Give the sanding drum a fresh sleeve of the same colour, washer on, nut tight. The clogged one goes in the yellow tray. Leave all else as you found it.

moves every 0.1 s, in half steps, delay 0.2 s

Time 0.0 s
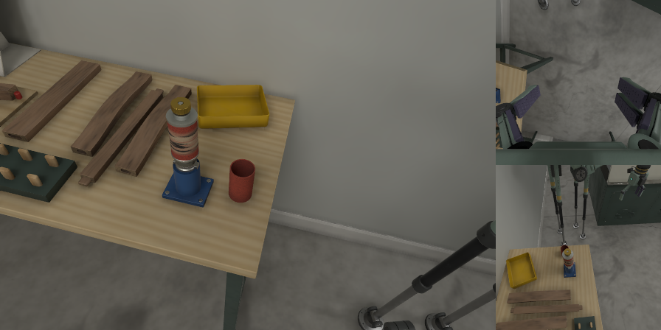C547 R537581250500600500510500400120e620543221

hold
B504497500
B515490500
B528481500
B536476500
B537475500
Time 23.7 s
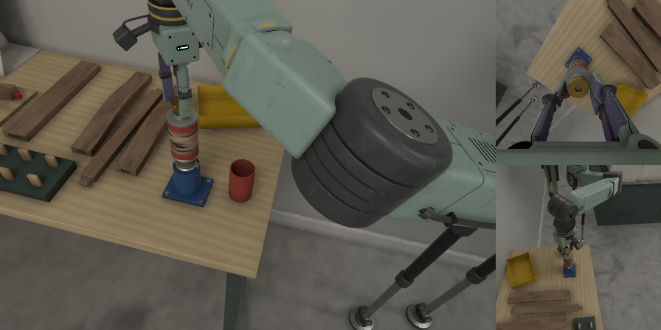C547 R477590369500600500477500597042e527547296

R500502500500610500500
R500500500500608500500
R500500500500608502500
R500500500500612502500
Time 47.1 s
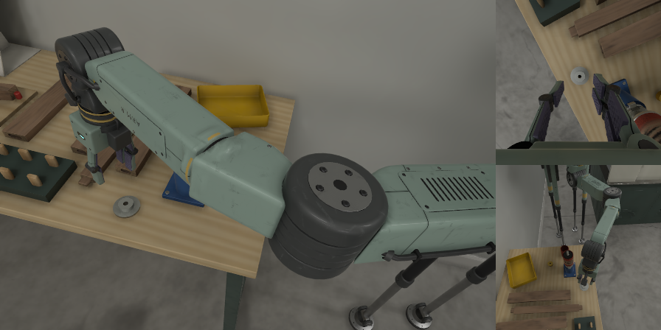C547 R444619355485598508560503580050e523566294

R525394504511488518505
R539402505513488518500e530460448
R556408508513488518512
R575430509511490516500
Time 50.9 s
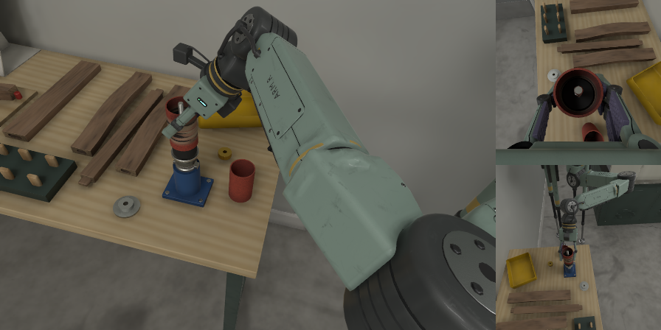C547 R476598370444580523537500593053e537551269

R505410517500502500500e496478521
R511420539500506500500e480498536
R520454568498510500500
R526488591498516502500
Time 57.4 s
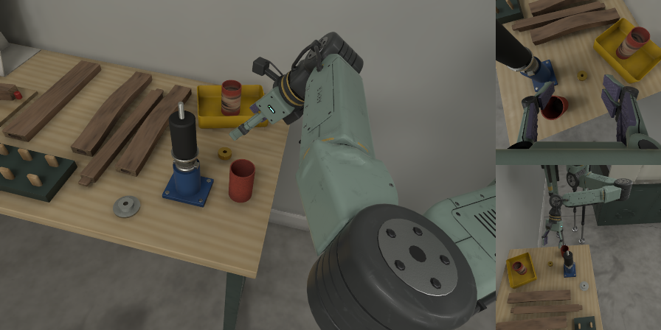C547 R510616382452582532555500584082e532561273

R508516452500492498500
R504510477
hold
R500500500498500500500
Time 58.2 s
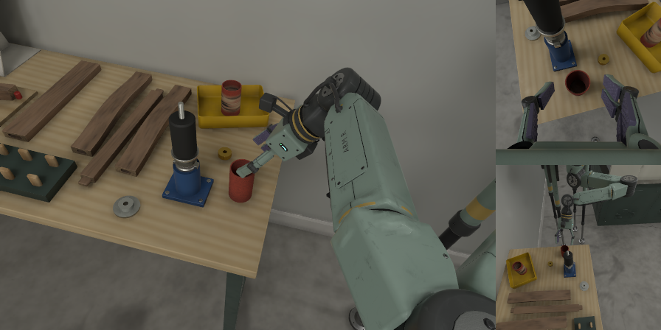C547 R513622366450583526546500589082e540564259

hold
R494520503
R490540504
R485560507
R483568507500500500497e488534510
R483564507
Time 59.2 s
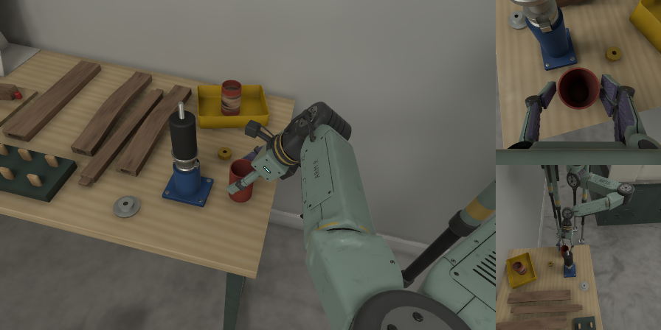C547 R508640368450583526546500589074e537573263

hold
hold
R500498498500500502460
R500498498500500500460
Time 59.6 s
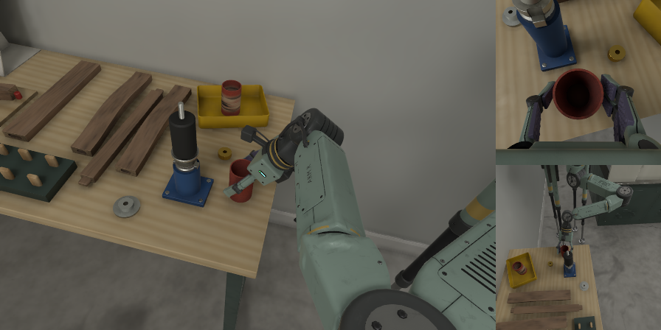C547 R506644369451583526546500589074e536576264

R500500500500500500460
R500500500500500500460
R500500500500500500460
R500500500500500500490
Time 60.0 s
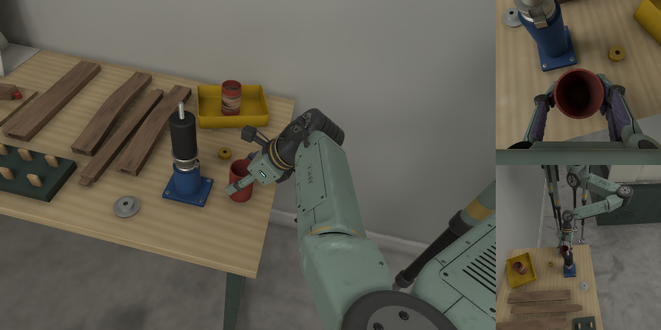C547 R506643369450583526546500589055e536576264

R500500500500500500490
R500500500500500500490
hold
hold
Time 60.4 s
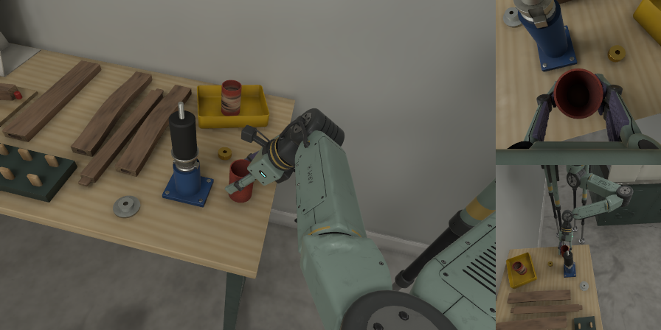C547 R506643368450583526546500589053e536576264

R500480500
R500456500
R498430500e505450495
R494414501500498500500
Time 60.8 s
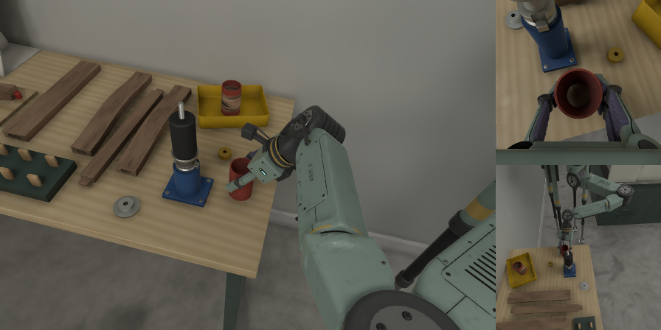C547 R506640368450583526547500589052e536575263

R490406500
R486402500500496500500
R482400501
R482400501500496500500
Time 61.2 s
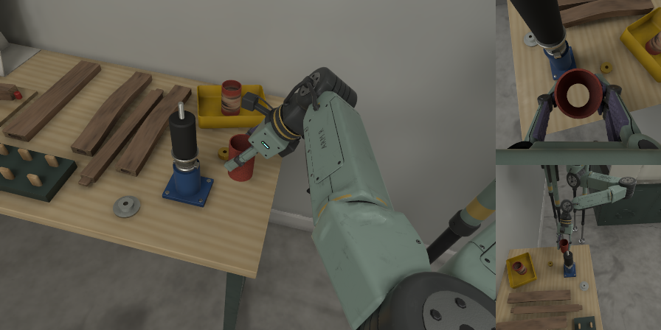C547 R505621368450583526545500589052e538564263

R482400499500496500500
R484402501500496500500
R480402501500496500500
R474404501500496500500
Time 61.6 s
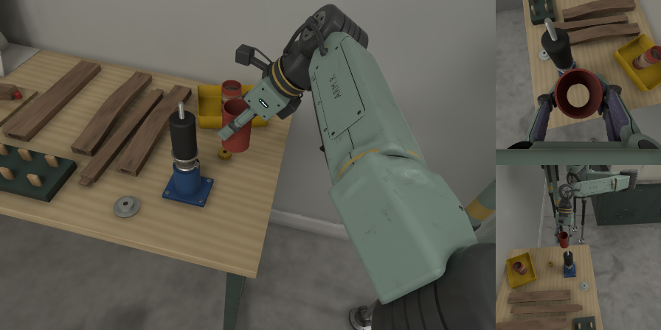C547 R501597369449583524543500590052e540551264

R456418502500496500500
R436434503500496502500
R417464504500496502500
R415492503500496502500
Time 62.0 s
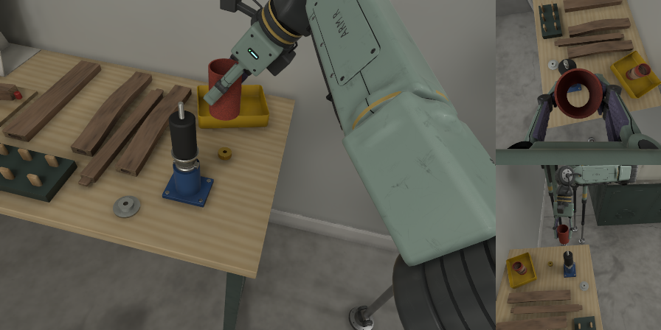C547 R494580369449583523540499592052e541545266

R431504502500496502500
R451506500
R476506500
hold
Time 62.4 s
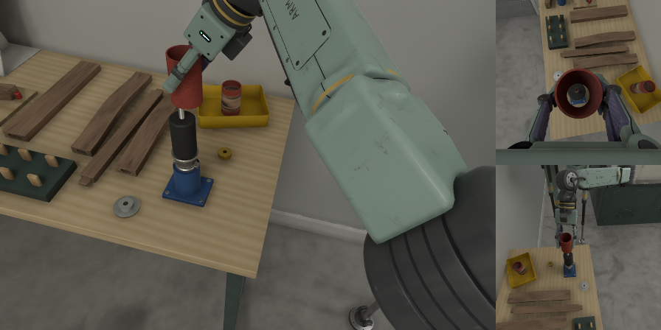C547 R477578369448583521538500593052e537545273

R500500500
hold
hold
hold
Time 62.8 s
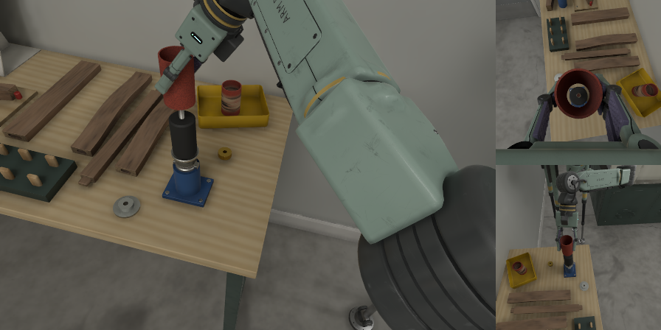C547 R476578369448583521538500593052e537546273

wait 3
R500520500
R502540502
R500546502
R500540500
R500536500
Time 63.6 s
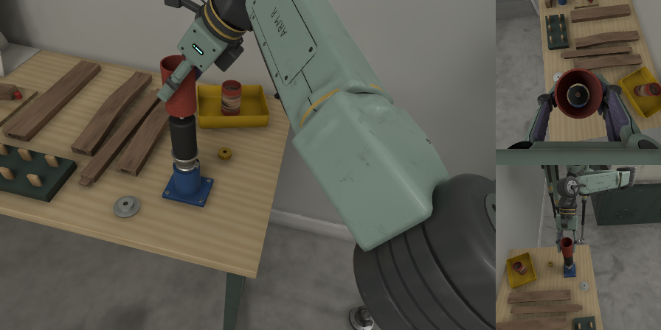C547 R476584369448583521538500593052e537547272

R500536500
R500548500
R500574498
R498584498
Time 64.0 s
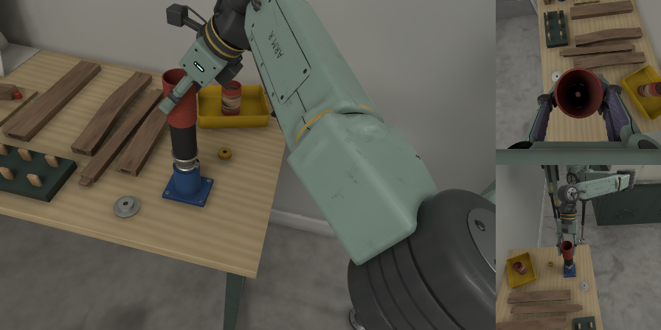C547 R476589370447582521538500593052e536550271

R500576500
R500554500
R500536500
R500526500
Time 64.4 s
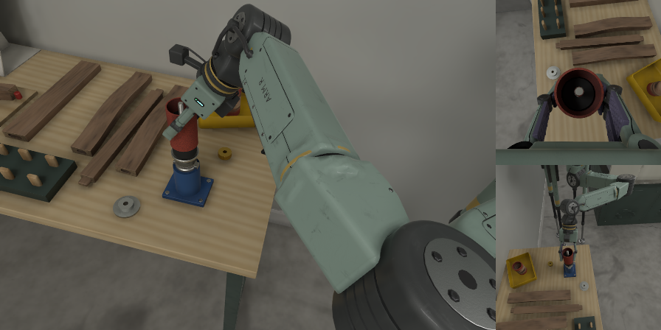C547 R476606369448582522538499593053e535559269

R500520500
R500512500
hold
hold
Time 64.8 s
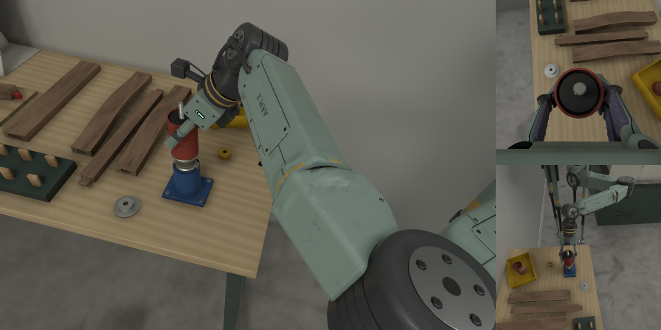C547 R476610369448582522538499593053e534560269

R500502500498500500515
R500500500498500500529
hold
hold
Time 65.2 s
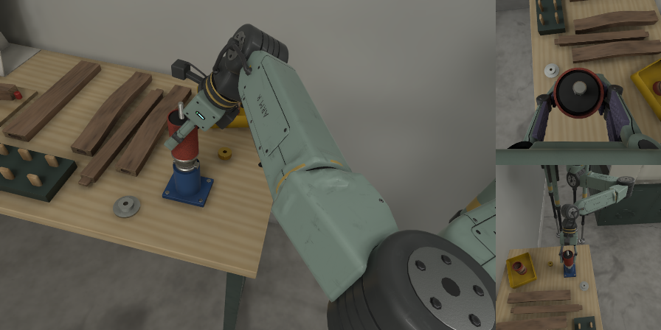C547 R476611369448582522538499593060e534560269

hold
hold
hold
R502498500
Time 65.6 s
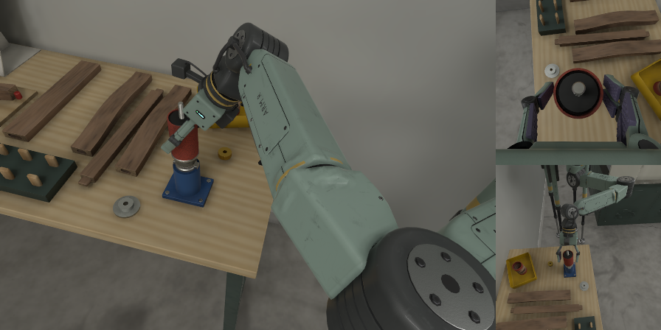C547 R476610369448582522538500593082e534560270

R508482497
R517462493
R528438487
R536422484
R540410483
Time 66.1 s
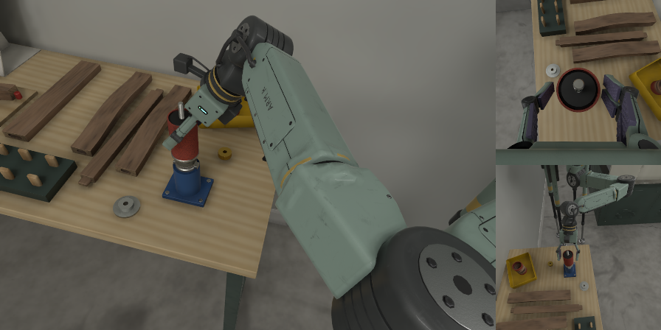C547 R478606369448582522538500593082e535558269

R538410483
R521414480497502496500
R496424478495504493500
R454460480492506487500
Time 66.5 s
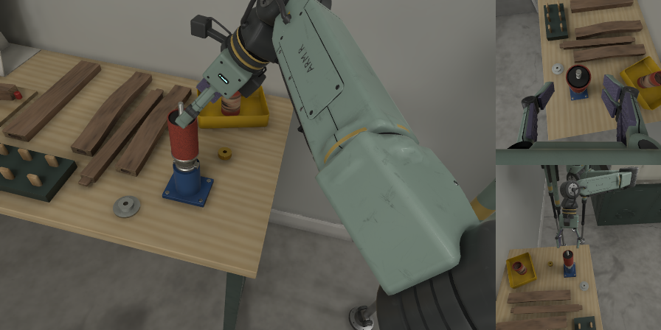C547 R486588365447582522538500593082e541549265

R418494482491510483500
R400514483489512482500
R402518485489510484500
R402520485489510486500
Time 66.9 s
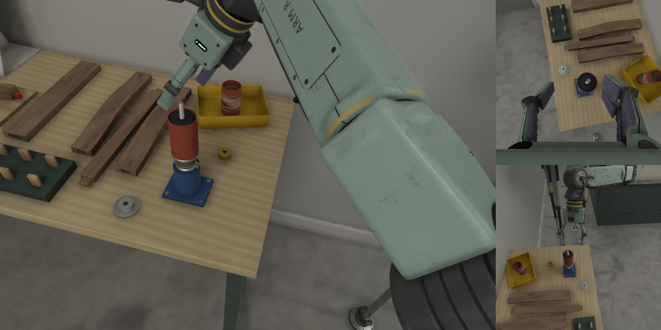C547 R475579360458589520544501590082e538547271

R402526485489512486500
R414544484487512484500
R427562486487512482500
R448582493487512482500
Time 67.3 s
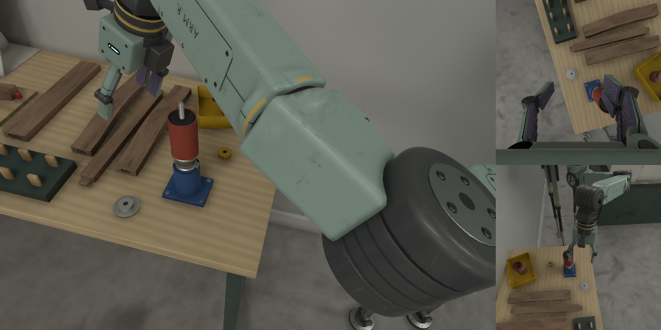C547 R454584357472595515552502585082e529551285

R471596495487512484500
R487602498487512486500
R498602498489510486500
R502606500489510484500
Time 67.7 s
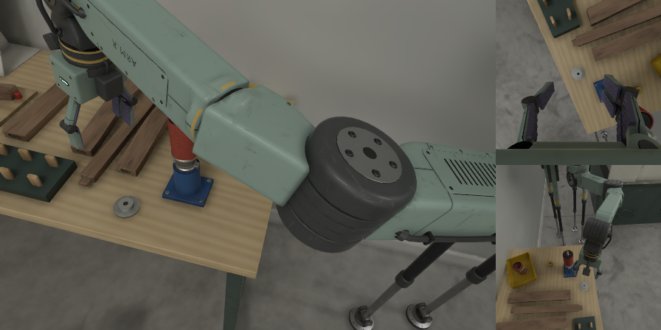C547 R445599355485598509559501581082e525557296

R502604500489510486480
R500598500492508491500
R500588500495504495469
R500570500
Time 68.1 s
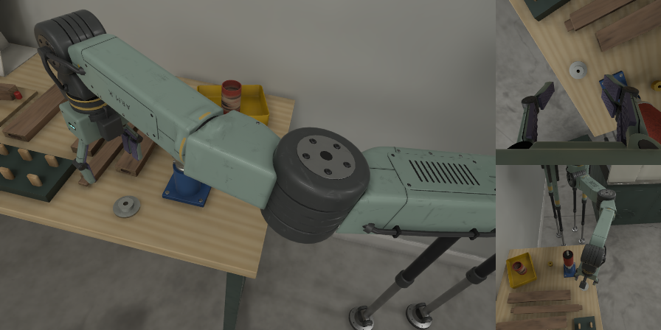C547 R445624355498600502566500575078e521570305

R500548500
R500524498
R500506500
hold
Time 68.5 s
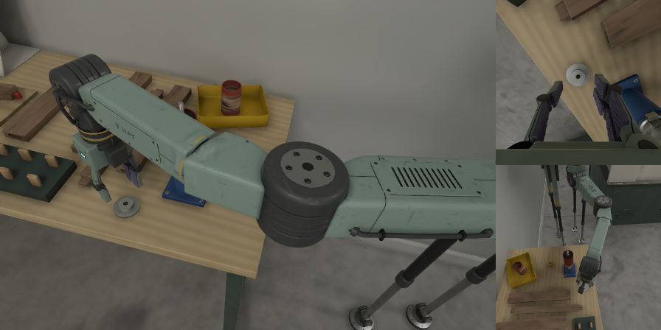C547 R445637355500600500567500574050e521575306

hold
hold
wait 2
R500514500
R500532498
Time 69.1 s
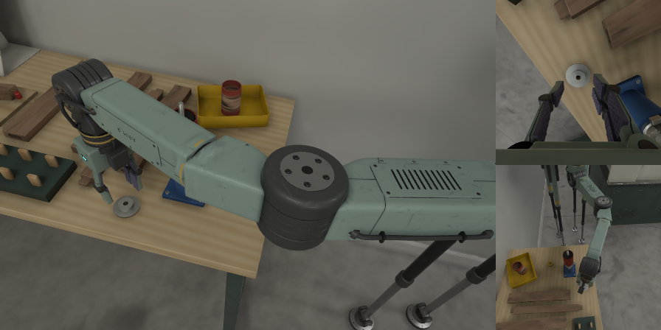C547 R445638355500600500567500574050e521575306

R500542498
R500540500500500500494
R500534500
R500526500
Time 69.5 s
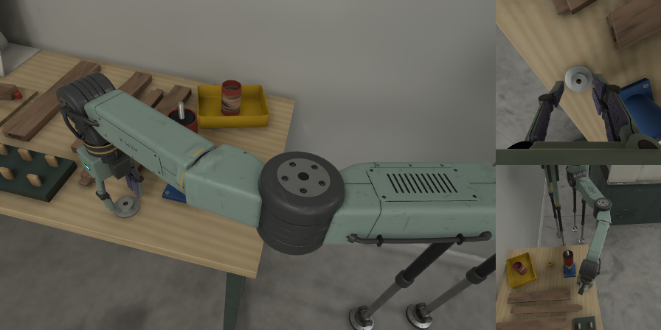C547 R444646355500600500567500574050e521579306

R500514500
hold
hold
R500500500500500500460
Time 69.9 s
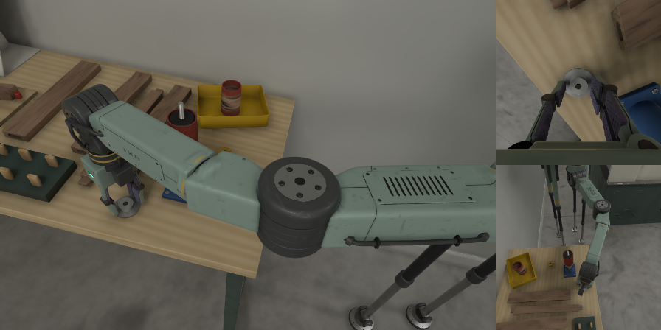C547 R445649355500600500567500574044e521581306

R500500500500500500460
R500500500500500500460
R500500500500500500461
hold
hold
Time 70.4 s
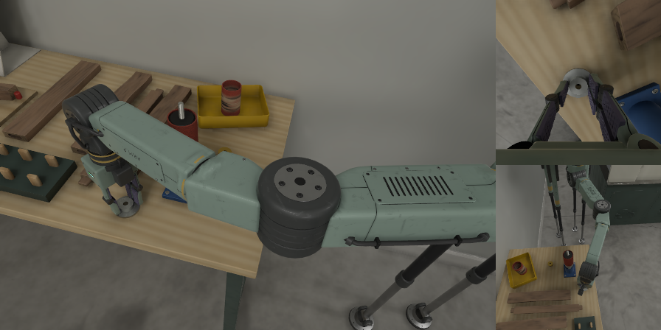C547 R445649355500600500567500574031e521581306

hold
hold
hold
hold
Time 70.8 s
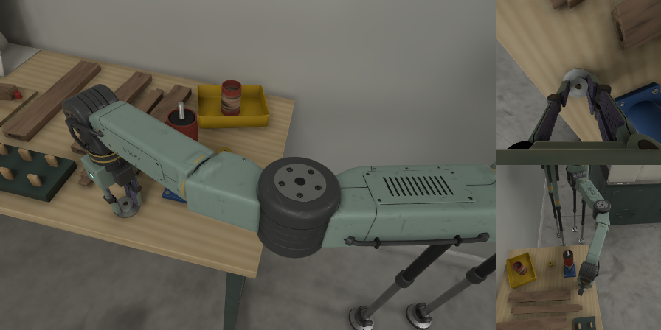C547 R445649355500600500567500574030e521581306

R500480500
R500456500
R502430500
R507414503
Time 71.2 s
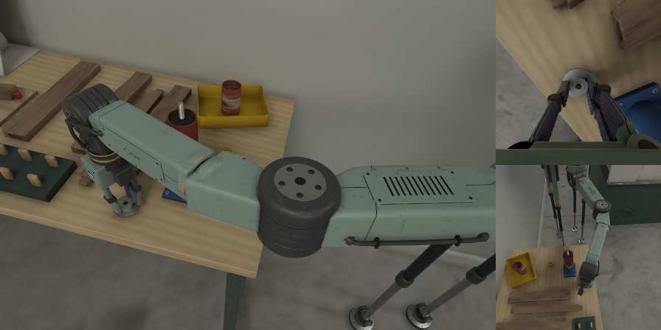C547 R445648355500600500567500574030e521580306

R513404506
R517404507
R517404507
R517404507
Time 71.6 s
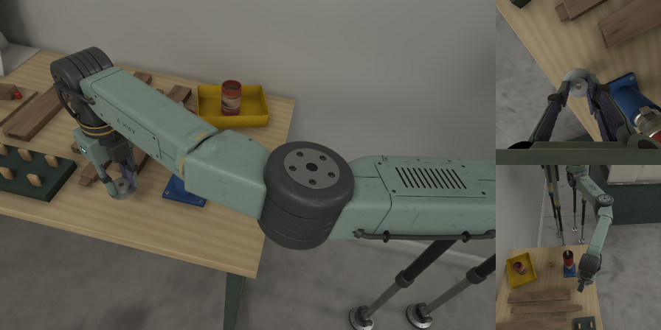C547 R446631355500600500567500574030e521571304

R517402507e507458505
R517402507
R520404509
R522408510
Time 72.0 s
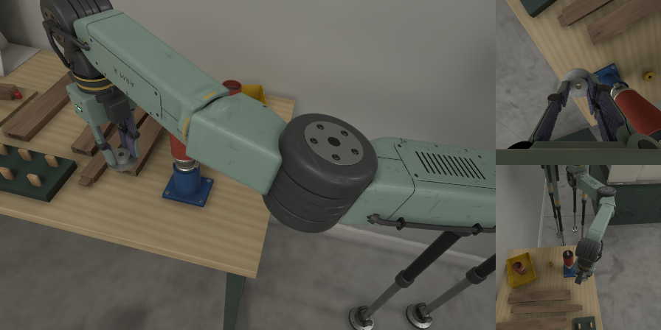C547 R450607357500600500567500574030e523559304

R533410515
R546418520
R564440528
R577466533
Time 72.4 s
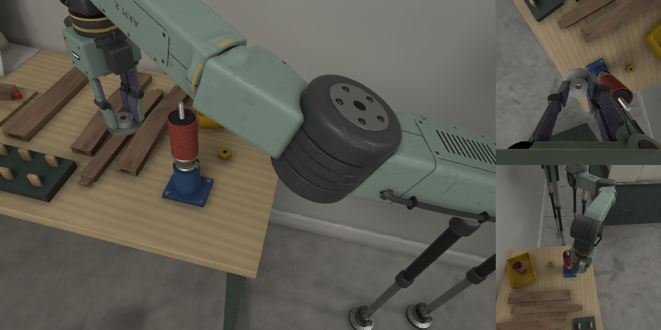C547 R455589359500600500567500574030e525551306

R579490533
R570504528
R546518518
R524526510
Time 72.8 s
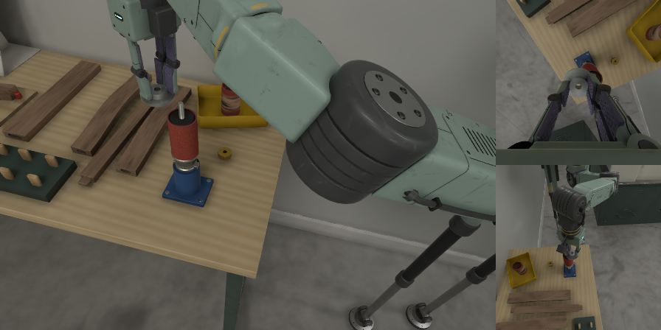C547 R471580366499600500567501574030e527546300

R509522505
hold
hold
hold
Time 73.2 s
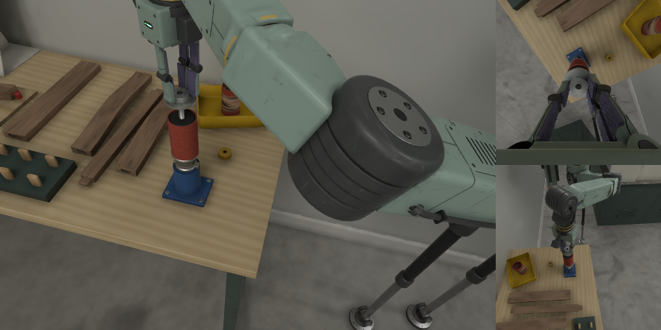C547 R477584369500600500567500574030e527547297

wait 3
R498502500
R498506500
R498512500
R500516500
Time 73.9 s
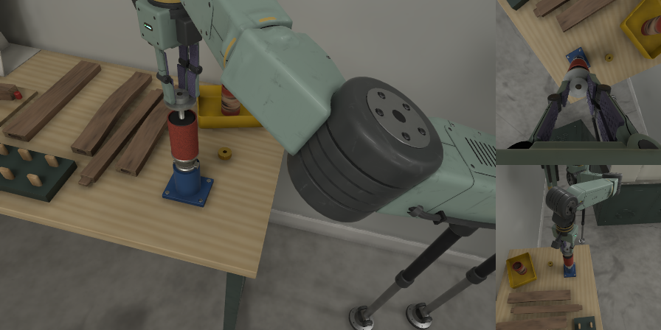C547 R477585369500600500567500574030e527548297

hold
R500504500
hold
hold
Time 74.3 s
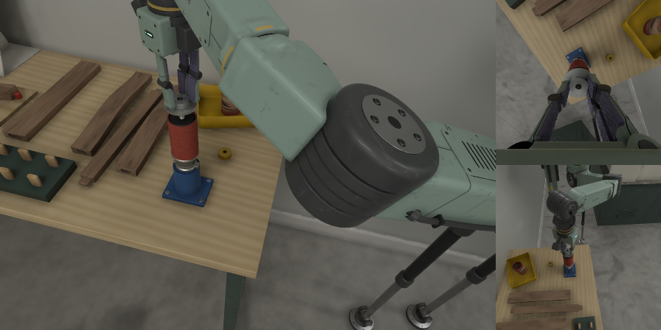C547 R477587369500600500567500574030e527549297

R500512500
R500524500
R500528500
R500522500
R500518500
R500514500
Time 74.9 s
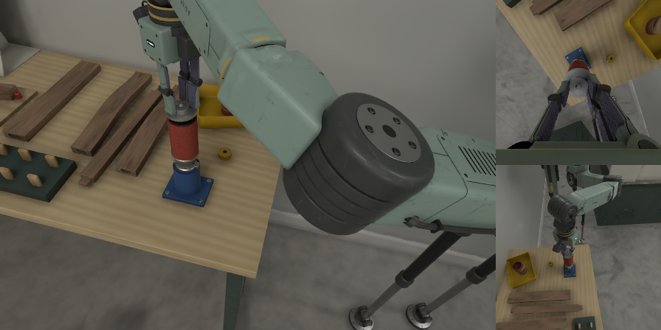C547 R477591369500600500567500574030e526550296

R500508500
hold
hold
R500502500500500500510
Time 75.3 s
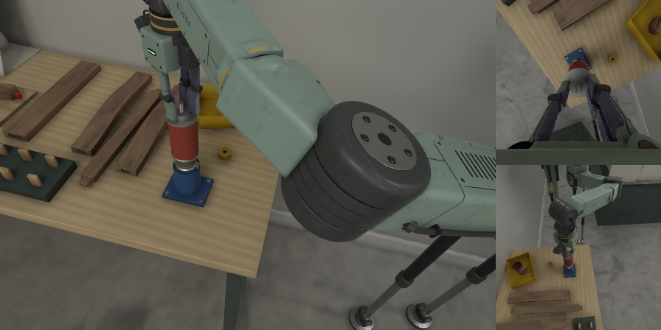C547 R477594369500600500567500574030e526552295

R500500500500500500520
hold
hold
hold
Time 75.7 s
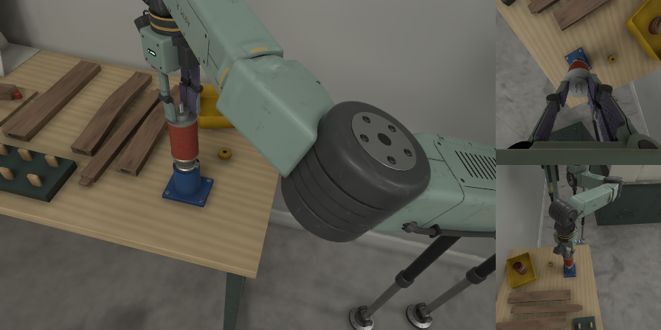C547 R477594369500600500567500574036e526552295

hold
hold
R500496500
R500476500
R503458504
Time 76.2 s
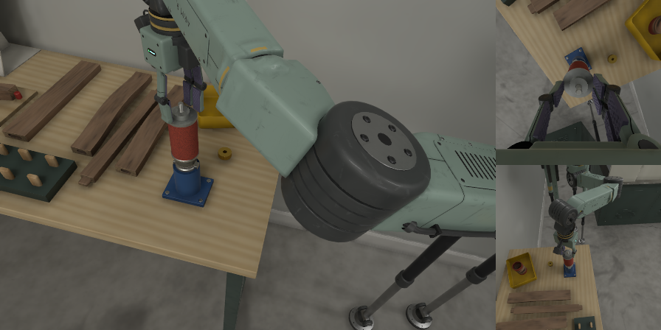C547 R477594369500600500567500574050e526552295

R511452516505500507500
R519458529513500516500
R528474542519500525500
R531490551521500529500e508504464
